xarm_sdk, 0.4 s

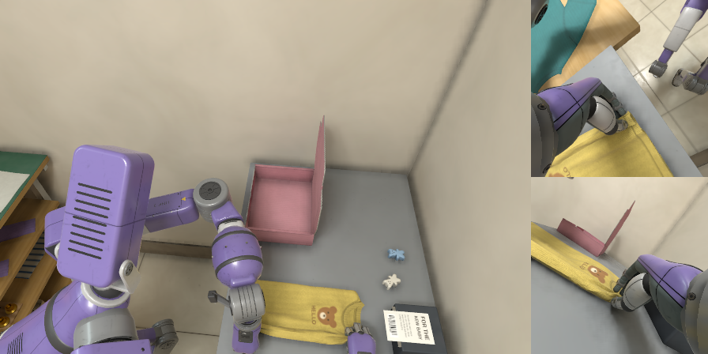R 636 -238 24, 25 50 -83, 38 74 55, 11, tips 15 33 125, 21 59 125, 4 59 125, -12 59 122. L 393 -111 25, 26 50 -83, 38 74 56, 10, tips 15 -34 125, 21 -59 125, 4 -59 125, -12 -59 121. Base. Camera 307 -447 1002, 26 62 -74, 93 -37 1
right.set_servo_cartesian([636.2, -238.4, 24.3, 146.3, -0.4, 152.8])
right.set_gripper_position(93)
right.move_thumb(15.3, 33.1, 124.8)
right.move_index(21.2, 58.5, 125.4)
right.move_middle(4.4, 58.6, 125.4)
right.move_ring(-12.2, 59.0, 121.9)
left.set_servo_cartesian([392.7, -110.6, 24.7, 145.9, 0.1, 152.6])
left.set_gripper_position(87)
left.move_thumb(15.1, -34.0, 124.5)
left.move_index(21.4, -58.8, 125.4)
left.move_middle(3.9, -58.8, 125.4)
left.move_ring(-12.3, -59.4, 121.4)
base.move(0.0, 0.0, 0.0)

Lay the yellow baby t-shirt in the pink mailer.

right.set_servo_cartesian([635.4, -240.3, 26.6, 146.3, -0.5, 152.8])
right.set_gripper_position(128)
right.move_thumb(15.0, 33.3, 123.8)
right.move_index(21.2, 60.7, 125.3)
right.move_middle(4.4, 60.8, 125.3)
right.move_ring(-12.2, 60.8, 120.9)
left.set_servo_cartesian([392.3, -111.6, 27.1, 145.9, 0.2, 152.6])
left.set_gripper_position(130)
left.move_thumb(15.1, -32.9, 124.7)
left.move_index(21.3, -60.8, 125.3)
left.move_middle(3.9, -60.9, 125.5)
left.move_ring(-12.4, -61.5, 121.4)
base.move(0.0, -0.1, 0.0)
